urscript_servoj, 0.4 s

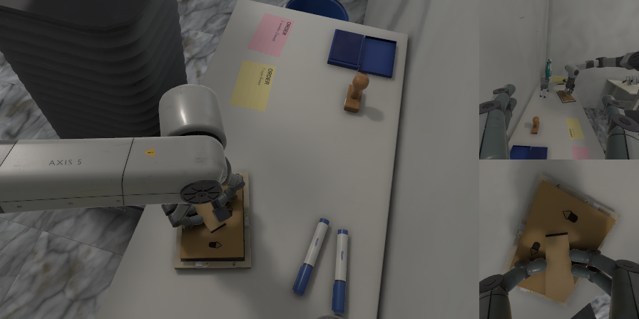R joints 30 81 -37 110 -109 78 -19, 438 -420 21, 6 -7 -100, -70 -72 1, 31, tips 0 -25 130, 12 21 131, -12 23 131. L joints 43 35 -12 103 121 -77 44, 573 117 327, -5 -100 -7, -100 5 7, 126, tips 0 75 145, 12 -74 147, -12 -74 147. Torso joints 235. Camera 547 -648 646, -12 48 -87, 96 28 2
servoj([0.5191, 1.4052, -0.6388, 1.9128, -1.8963, 1.3624, -0.3357]) # right
rq_move(193) # right
set_thumb([0.000, -0.025, 0.130]) # right
set_index([0.012, 0.021, 0.131]) # right
set_middle([-0.012, 0.023, 0.131]) # right
servoj([0.7580, 0.6070, -0.2152, 1.8041, 2.1185, -1.3477, 0.7693]) # left
rq_move(0) # left
set_thumb([0.000, 0.075, 0.145]) # left
set_index([0.012, -0.074, 0.147]) # left
set_middle([-0.012, -0.074, 0.147]) # left
set_torso([0.235])

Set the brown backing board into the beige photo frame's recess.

servoj([0.5202, 1.3870, -0.6411, 1.8828, -1.8709, 1.3756, -0.3627]) # right
rq_move(223) # right
set_thumb([0.000, -0.020, 0.127]) # right
set_index([0.012, 0.017, 0.129]) # right
set_middle([-0.012, 0.019, 0.129]) # right
